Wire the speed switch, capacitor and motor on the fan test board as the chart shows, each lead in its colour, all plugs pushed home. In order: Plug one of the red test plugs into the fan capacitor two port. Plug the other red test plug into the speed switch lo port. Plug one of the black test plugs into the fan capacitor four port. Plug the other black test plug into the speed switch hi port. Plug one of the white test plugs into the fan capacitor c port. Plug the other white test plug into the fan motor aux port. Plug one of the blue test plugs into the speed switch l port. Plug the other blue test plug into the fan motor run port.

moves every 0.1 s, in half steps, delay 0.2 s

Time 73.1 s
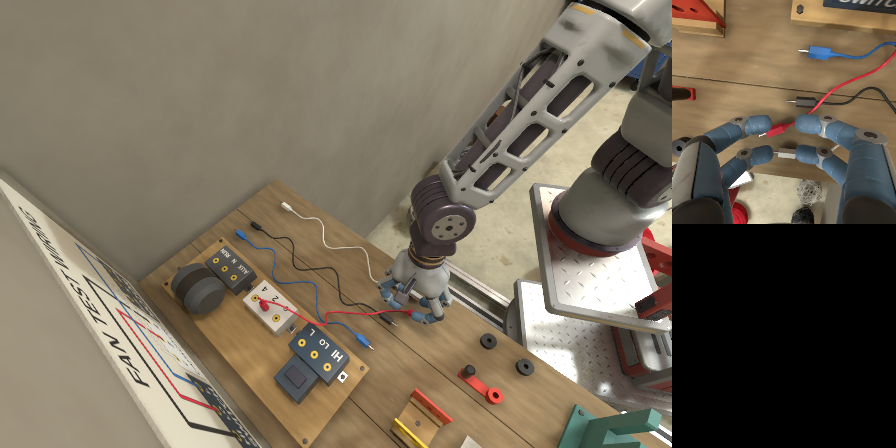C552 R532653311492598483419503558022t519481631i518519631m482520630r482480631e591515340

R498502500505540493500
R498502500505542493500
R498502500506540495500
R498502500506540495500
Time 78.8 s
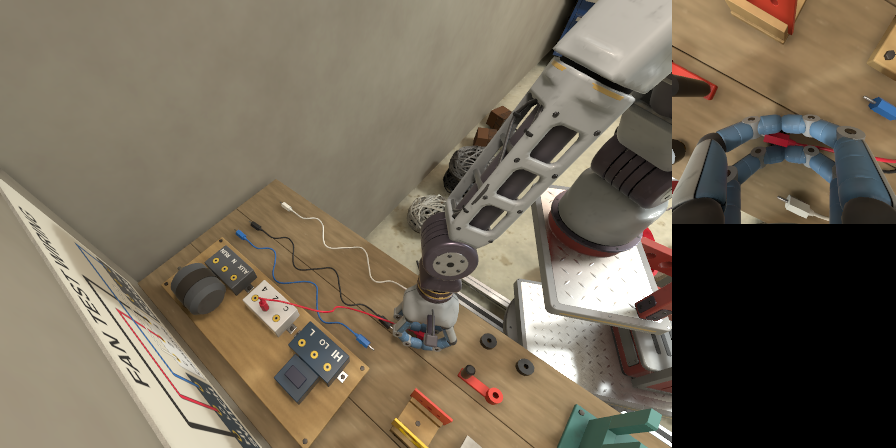C552 R537663298495597477402500520000t519492630i518504631m482506631r482495631e584521333

R498474504t500493501i500508499m500506499r500494499
R498474502504490502500t500489501i500515500m500513500r500487500
R498482502510478503500t500489501r500487500
R498490500514470503500m500509501
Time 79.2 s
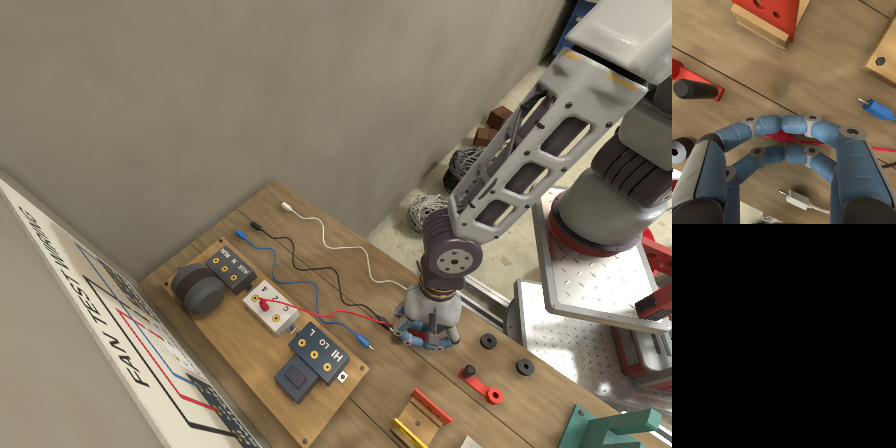C552 R537659298495597477402500520002t519489630i518507629m482508630r482492630e587519333

R498490502514468503500
R496492502512466503500i500502500
R496492504512468503500
R494494505514468503500
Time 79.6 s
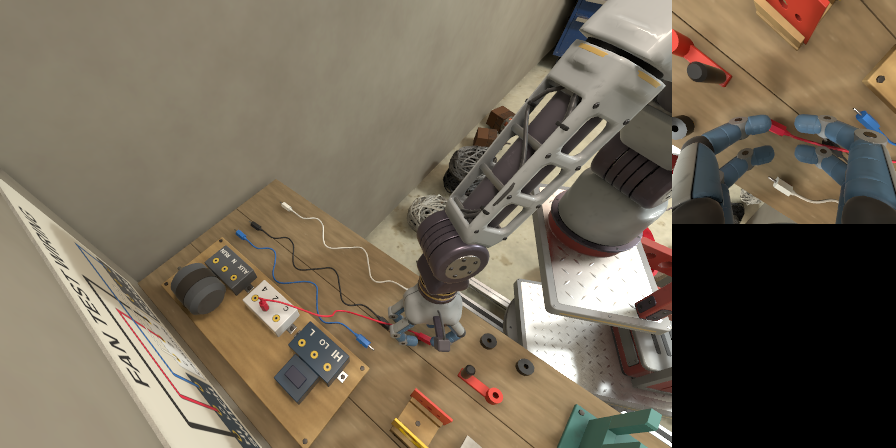C552 R537657298497599485400497499023t519480631i518519630m482519631r482481630e588518332

R494494505514468503500
R492494505515468505500
R495494507514468503500
R494494505512472503500
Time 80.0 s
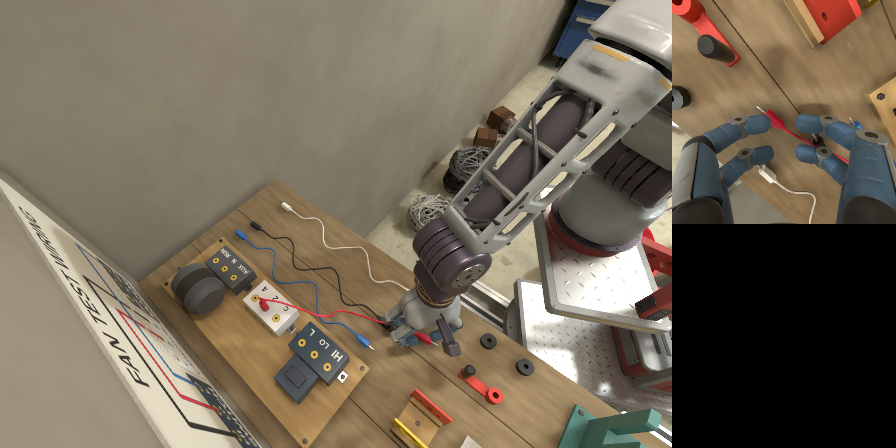C552 R536656299498600493403496476024t519480631i518520630m482519631r482481630e589519331

R496496504510482503500
R498498502504526502500
R500498502500574502500
R500500502498604500500
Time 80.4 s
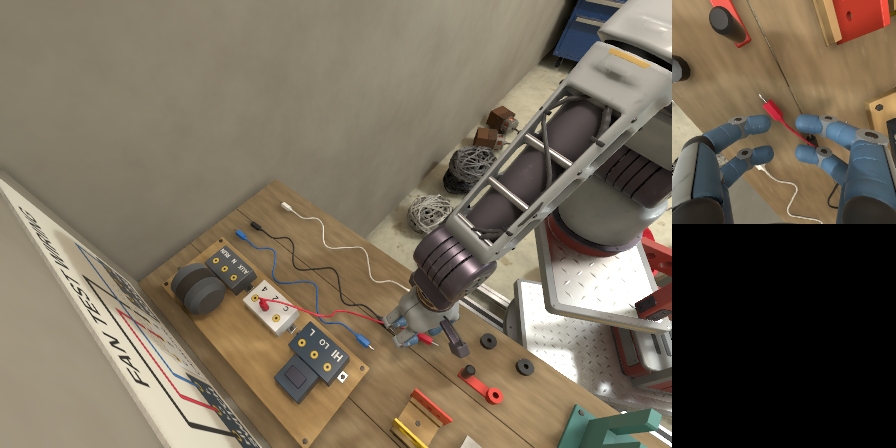C552 R535655301496600501408496461024t519480631i518520630m482519631r482481630e590519330

R500500500496610500500
R500502500496610502500
R500500500496610502500
R500500500496608502500
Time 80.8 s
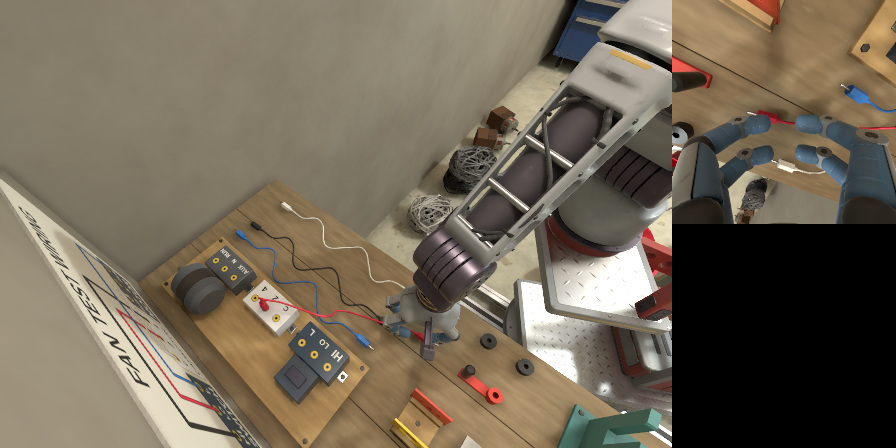C552 R535655301496600501405496530024t519480631i518520630m482519631r482481630e590519329

R500500500496610500500
R502500500496610500500
R500500500496610502500
R500500500496608502500
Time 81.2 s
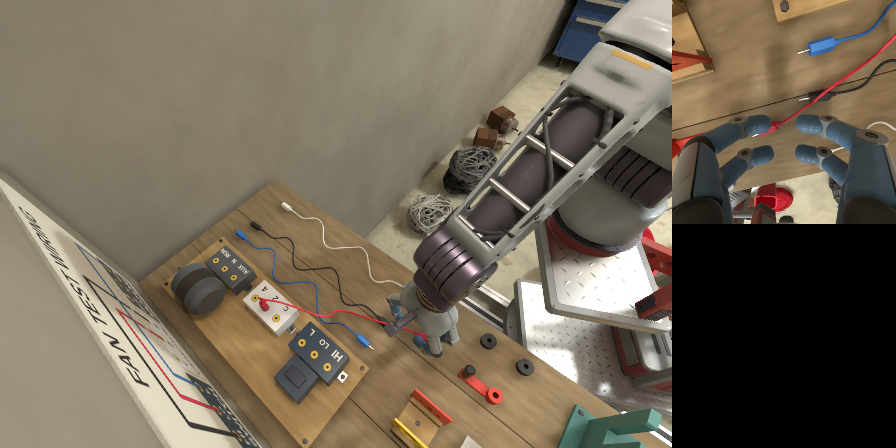C552 R535655301496600501451497587024t519480631i518520630m482519631r482481630e590519329

R500500500496602502500
R500500500498568500500
R500502500
R500502500500504500500
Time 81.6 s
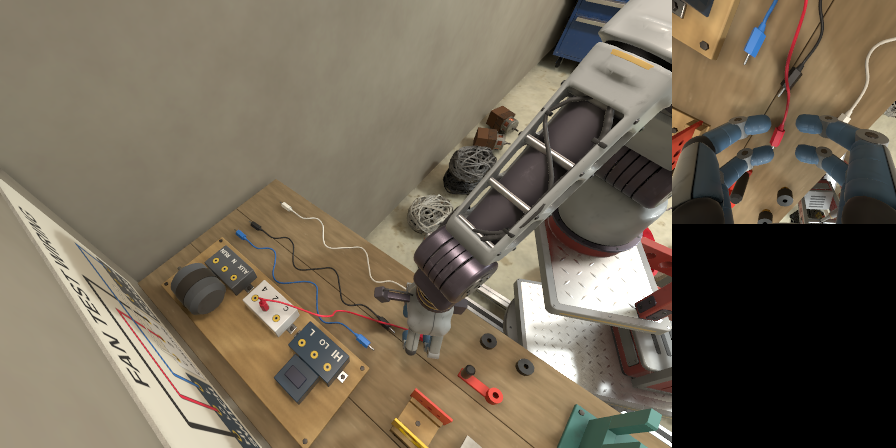C552 R535655301496600501521500598024t519480631i518520630m482519631r482481630e590519329

hold
hold
hold
R500508498500512500500
R500516498500526500500
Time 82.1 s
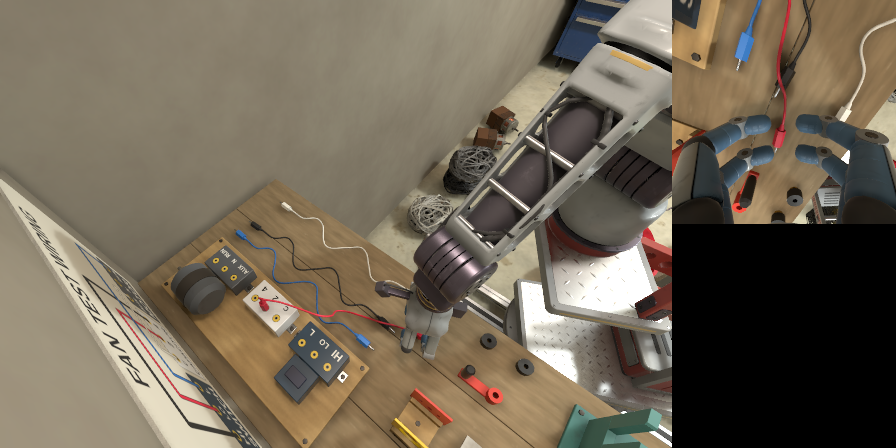C552 R535655301496600501526500597024t519480631i518520630m482519631r482481630e590519329

R502520500500534500500
R502522500500534500500
R502528500500526500500
R500536500500518500500
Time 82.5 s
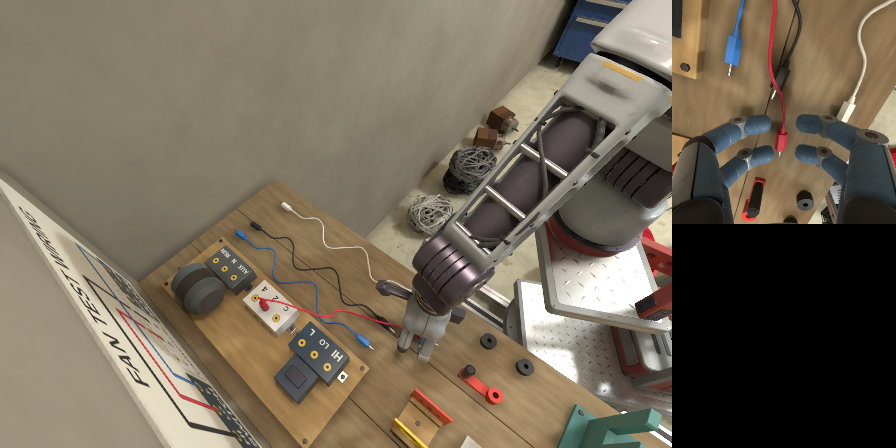C552 R535657301496600502540500592024t519480631i518520630m482519631r482481630e588520328

R500536500
R500532500
R500518500
hold
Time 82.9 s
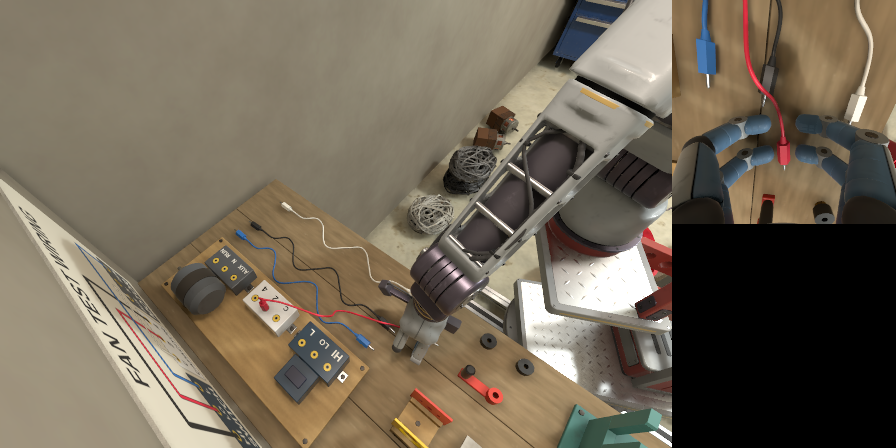C552 R535663301497600502552500585024t519480631i518520630m482519631r482481630e584523326

Rr500499502
hold
Ri500500501
Rt500504501i500497501m500498502r500502502
Rt500505500i500495500m500496501r500503501
Rr500504501
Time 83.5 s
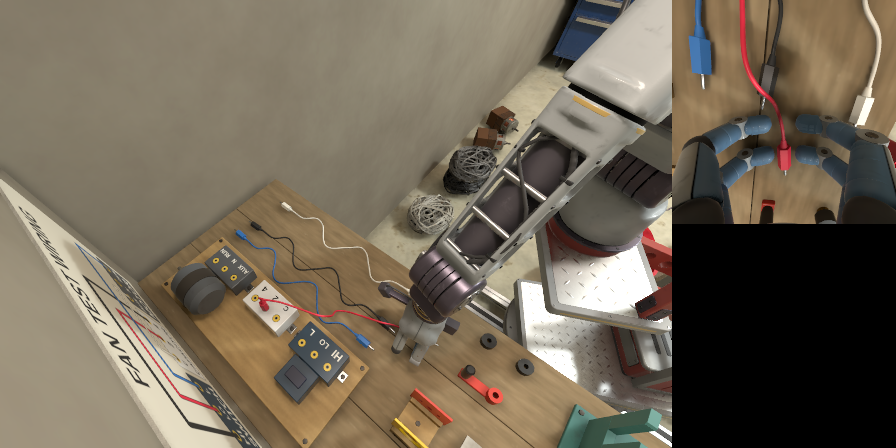C552 R535665301497600502552500585023t519480630i518520630m482519629r482481629e583524325

Rt500503500i500495500m500496501
Ri500496501m500497502r500503502
Rt500502501i500496501m500497502r500503502
Rt500503501i500496501m500497502r500503502
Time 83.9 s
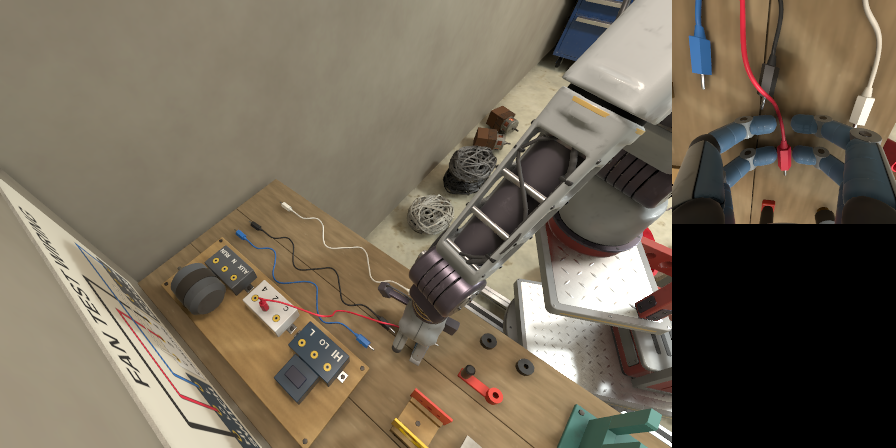C552 R535665301497600502552500585012t519486630i518514630m482515629r482485629e583524325

Rt500503500i500495500m500501501r500499501
Rt500504500i500495500
Rt500504500i500495500
Ri500495500
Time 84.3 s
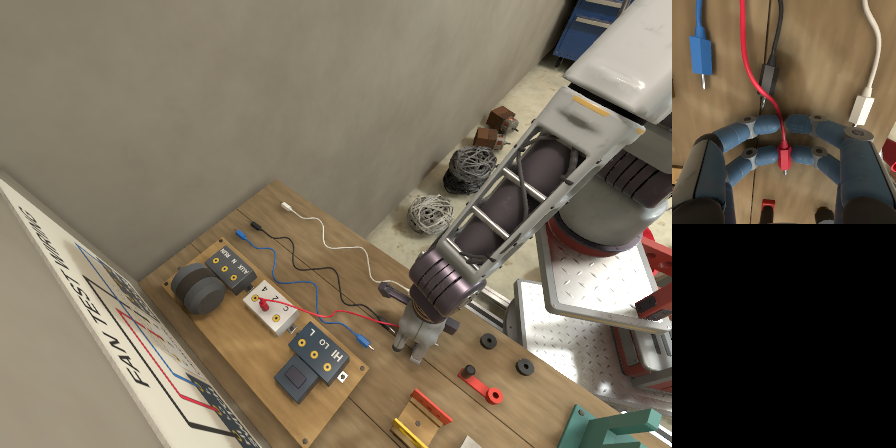C552 R535665301497600502552500585004t519489630i518509630m482514629r482486629e583524326

Rt500503501
Rt500503500i500495500
Rt500499500i500499500
R502510502500500500500t500502498i500495497m500496499r500504499
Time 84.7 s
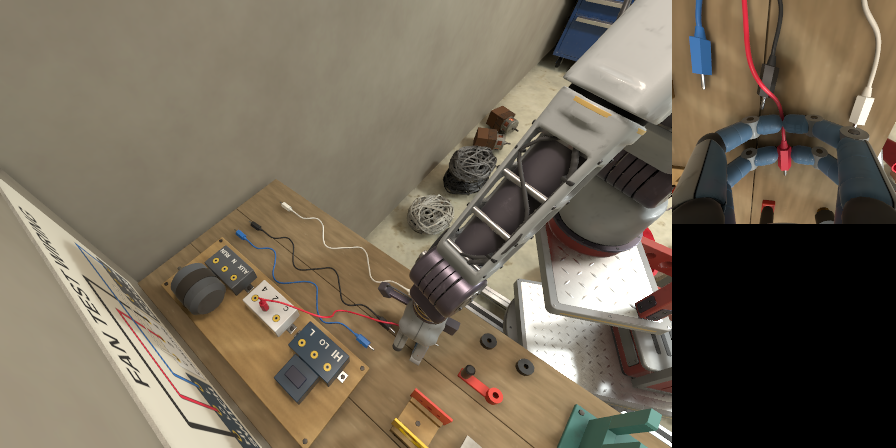C552 R535665301496600502552500585000t519492631i518507631m482514629r482486629e584524325

Rt500505496i500490494m500492497r500508497
Rt500507496i500488493m500489496r500511496
hold
R500504500
R500494500
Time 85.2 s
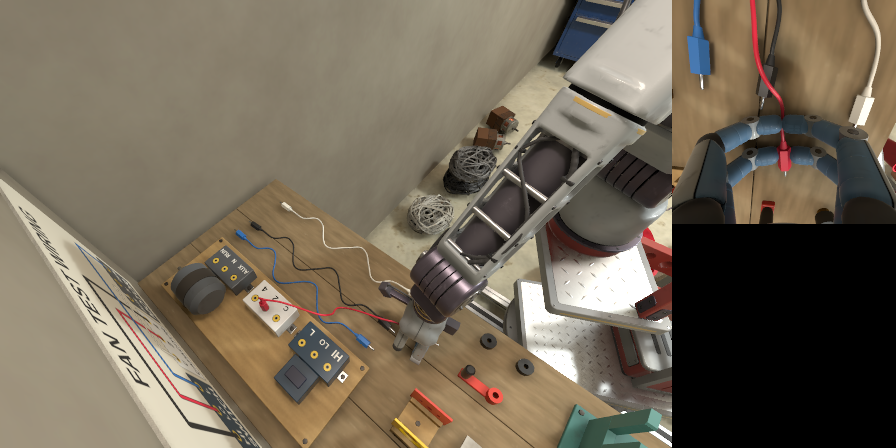C552 R535665301496600502552500585000t519492629i518505629m482513628r482487628e584524325

R500484500
R500476500t500507496i500489493
R500476500r500510495
R500480500m500490495
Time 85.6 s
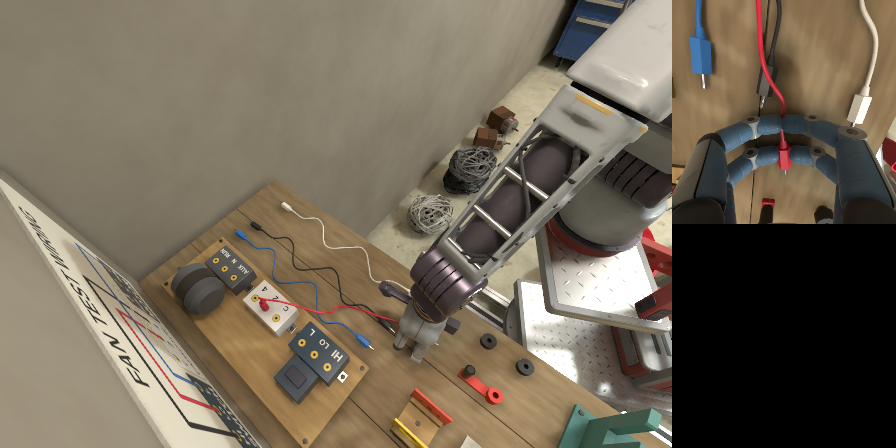C552 R535664301496600502552500585000t519492630i518505630m482512629r482487629e584523326

R500484500i500489493
R500488500
hold
hold
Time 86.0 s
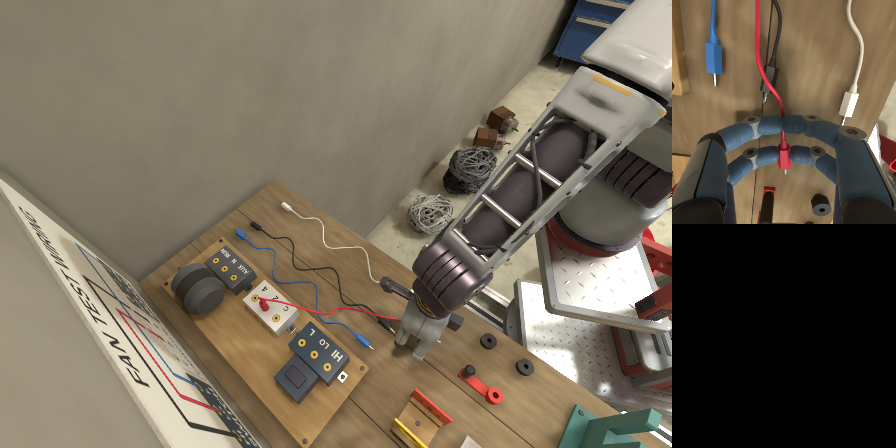C552 R535660301496600502552500585000t519493629i518505630m482512629r482487629e587521327

hold
R496486498493496509500
R490470499488492519500
R484460500483488528500
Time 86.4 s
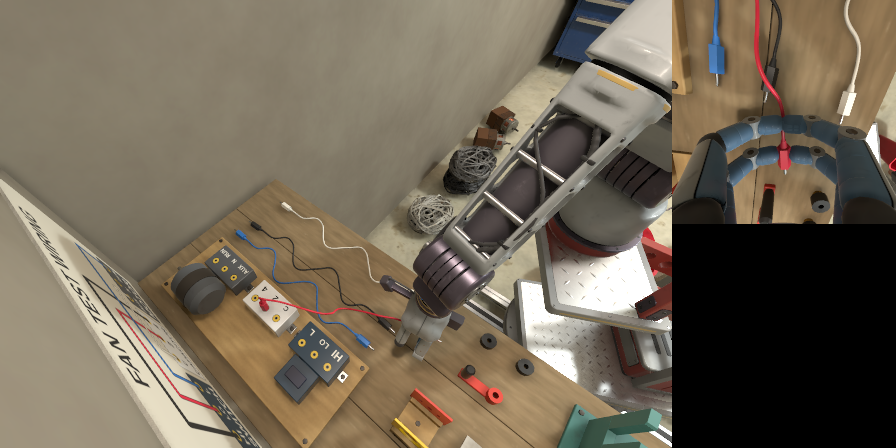C552 R535659301496600502552500585000t519493629i518505630m482512629r482487629e587521328

R482466496483486530500
R480470496483484532500
R476472496485484534500
R472474497487486535500
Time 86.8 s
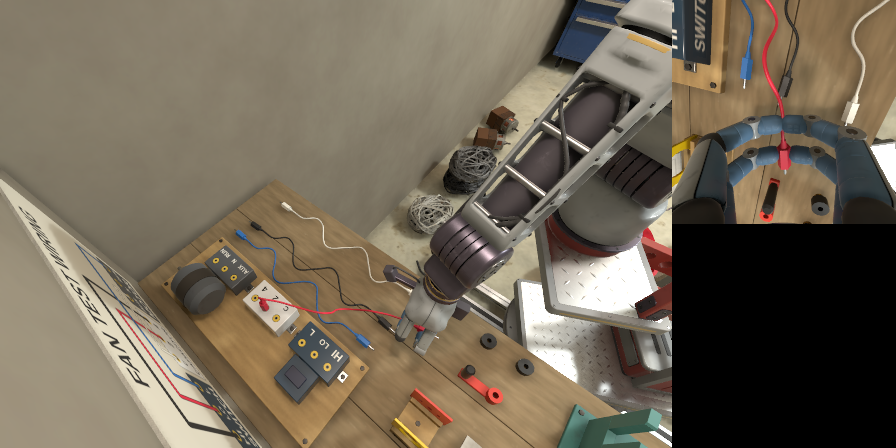C552 R532652300480598491544517588000t519493629i518505630m482512629r482487629e594515333

R471476495489486535500
R471480493491484537500
R469480493493486537500
R467484493498486538500
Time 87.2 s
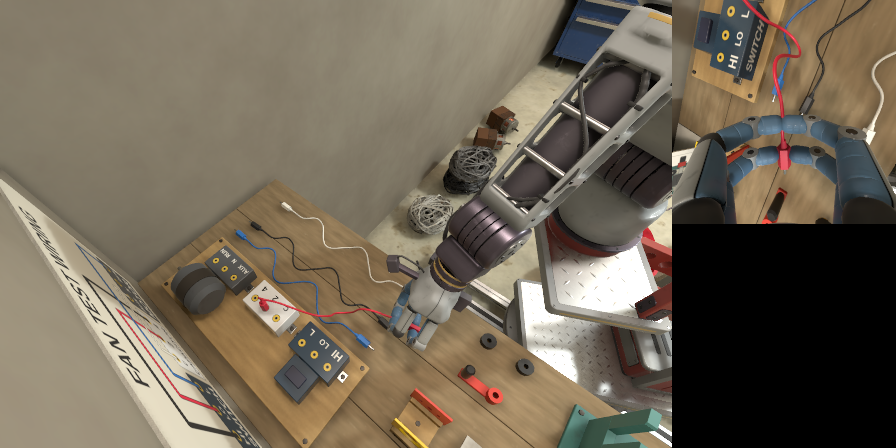C552 R526647299460589479529534590000t519493629i518505630m482512629r482487629e598513336

R467484493500486538500
R465486491502488538500
R465486491504490538500
R465488491506490538500
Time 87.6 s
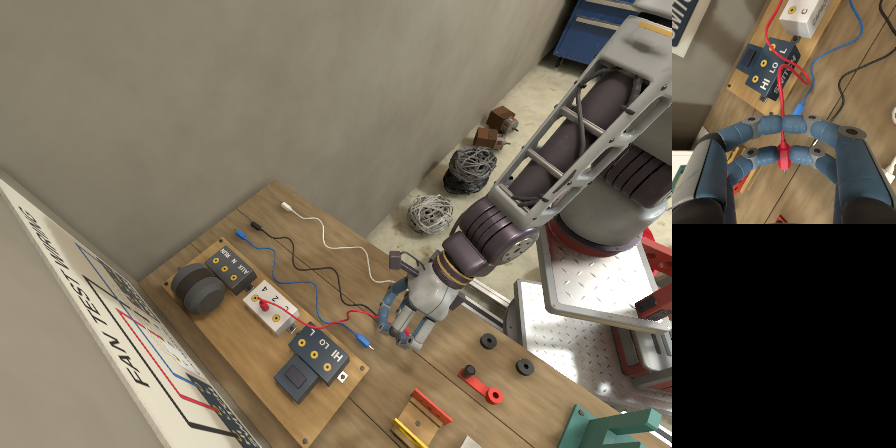C552 R520643297443577472512541591000t519493629i518505630m482512629r482487629e598513336

R465488493508490539500
R465488491508492539500
R467490491510492539500
R467488491512494537500
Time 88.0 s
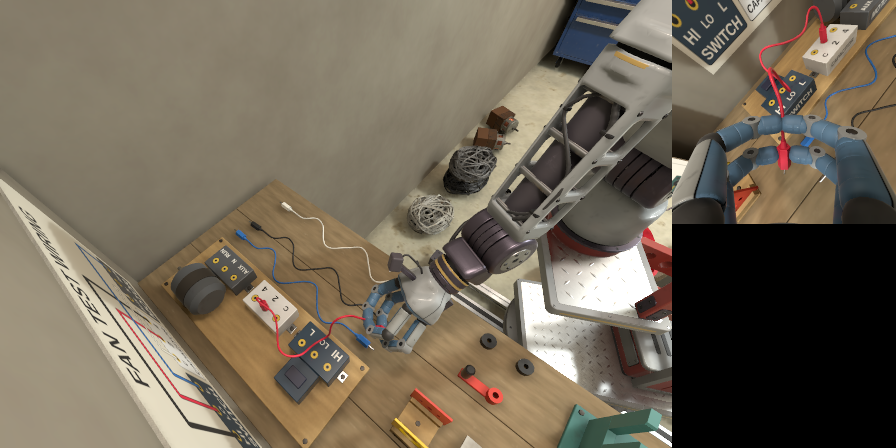C552 R512639295425559469492538592000t519493629i518505630m482512629r482487629e593516332

R467488493512496537500
R465490491512498537500
R463492491514498539500
R459494488514500539500
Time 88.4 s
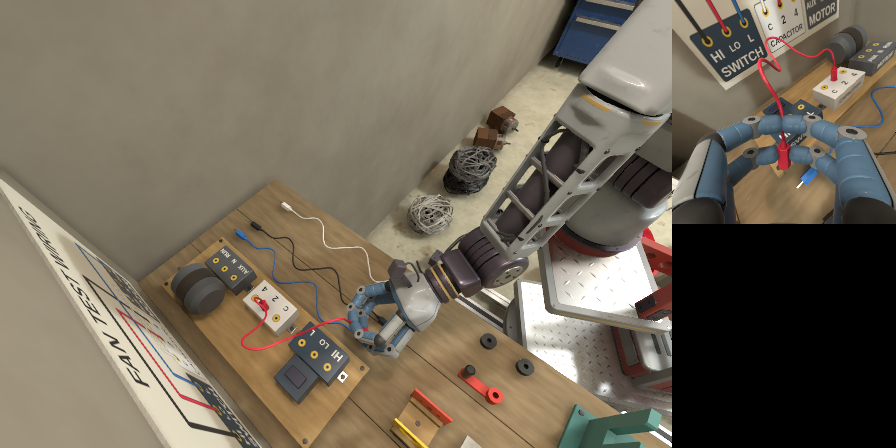C552 R505636293414540470479527594000t519493629i518505630m482512629r482487629e586522327

R457498488514502537500
R451504487512504537500
R447506487511504535500
R449512487509504527500
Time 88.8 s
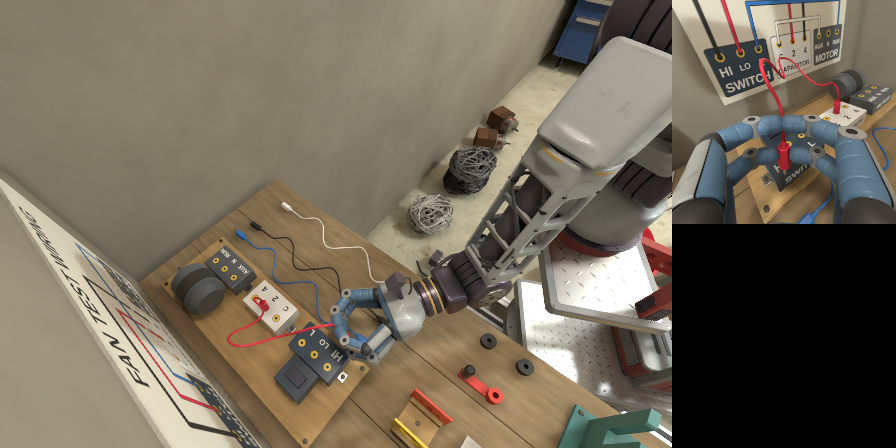C552 R496635291406519472474512596000t519493629i518505630m482512629r482487629e577531321

R455512490504504520500
R471512495501504512500
hold
R500502498
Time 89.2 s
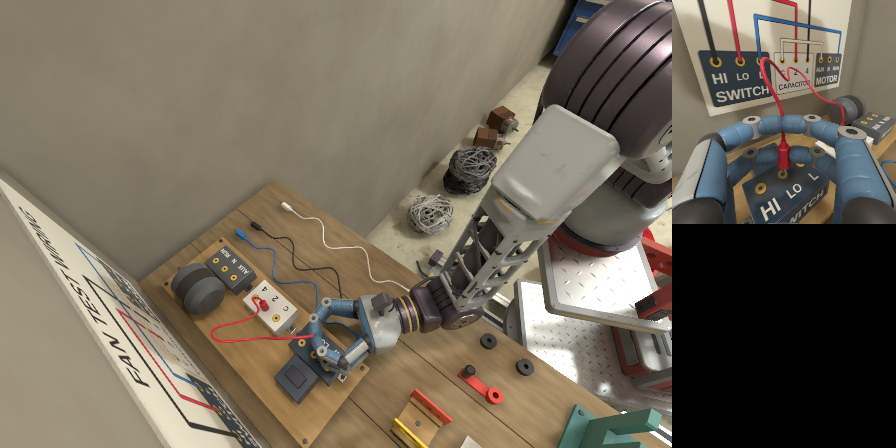C552 R486636289403502476476501597000t519493629i518505630m482512629r482487629e567543316

hold
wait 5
Rr500511495
hold
hold
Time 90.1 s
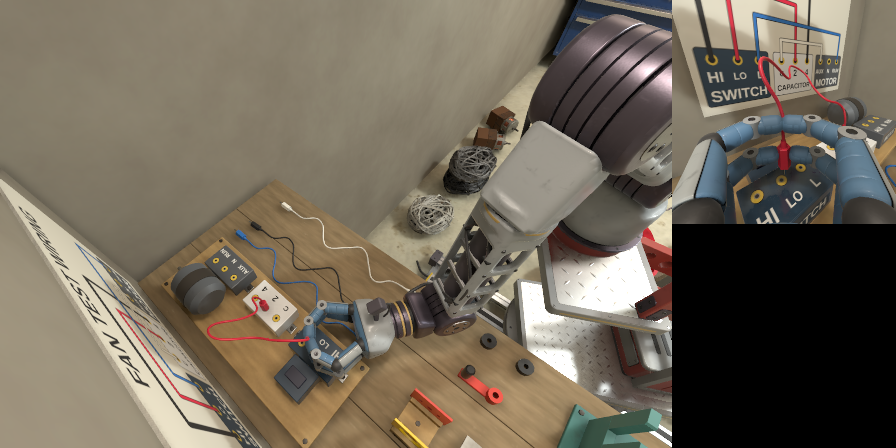C552 R485637289403500477477500597000t519493629i518505630m482512629r482487629e566545315

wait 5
R500502496
R501506492
hold
R500506498
